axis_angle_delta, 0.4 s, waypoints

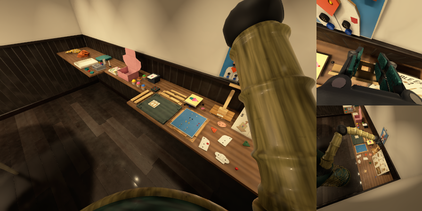R 967 -494 308, 48 -31 -82, -55 -83 0, 43. Base. Camera 134 13 747, 75 11 -65, 15 -99 0

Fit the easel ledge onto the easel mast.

position: 3.4 -0.7 -0.5; rotation: 0.90 0.43 0.06 0.8; gripper: 3.3
base: 0.0 0.0 0.0
